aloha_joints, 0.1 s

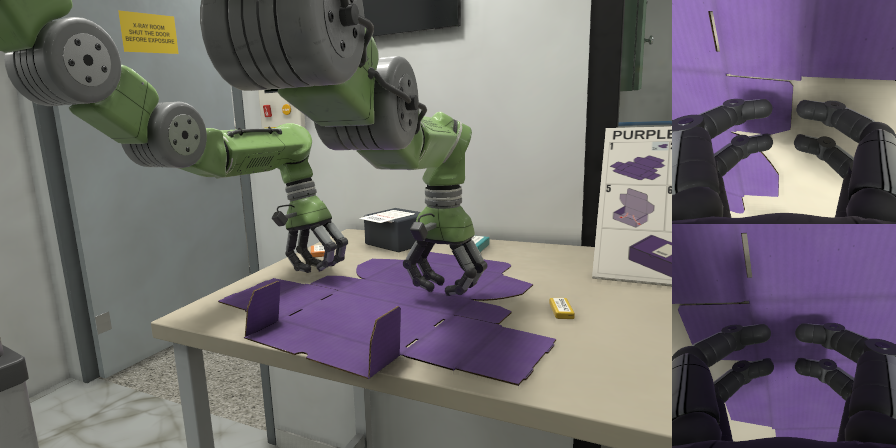R joints -12 26 28 30 32 -101 -47, 605 -87 26, 0 0 -100, 0 100 0, 20, tips 18 -18 131, 18 18 130, -18 18 130, -18 -18 131. L joints 5 28 14 45 48 -108 -61, 605 186 22, -1 -23 -97, 0 97 -23, 20, tips 18 18 131, 18 -18 131, -18 -18 131, -18 18 131. Torso joints 780. Base. Camera -179 -495 352, 76 61 -22, 62 -78 -6
[0.091, 0.491, 0.248, 0.790, 0.838, -1.884, -1.071, 0.16, 0.018, 0.018, 0.131, 0.018, -0.018, 0.131, -0.018, -0.018, 0.131, -0.018, 0.018, 0.131, -0.208, 0.455, 0.493, 0.523, 0.550, -1.768, -0.814, 0.16, 0.018, -0.018, 0.131, 0.018, 0.018, 0.130, -0.018, 0.018, 0.130, -0.018, -0.018, 0.131, 0.780, 0.000, 0.000, 0.000]

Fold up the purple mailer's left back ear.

[0.089, 0.526, 0.223, 0.759, 0.826, -1.859, -1.085, 0.16, 0.018, 0.018, 0.131, 0.018, -0.018, 0.131, -0.018, -0.018, 0.131, -0.018, 0.018, 0.131, -0.205, 0.494, 0.457, 0.500, 0.541, -1.745, -0.827, 0.16, 0.018, -0.018, 0.131, 0.018, 0.018, 0.130, -0.018, 0.018, 0.130, -0.018, -0.018, 0.131, 0.780, -0.001, 0.000, 0.000]
